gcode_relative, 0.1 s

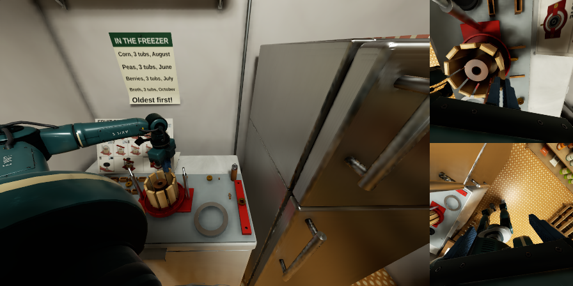R 282 -176 516, 0 1 -100, -9 -100 -1, 110. L 361 469 161, 0 1 -100, 96 28 0, 8. Base. Head 34 34. Camera 103 50 587, 69 47 -55, 56 -83 0

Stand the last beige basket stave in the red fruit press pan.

T2 G91 G1 X-0.1 Y-0.1 Z-4.8 A0.0 B0.0 C0.0 S0.0
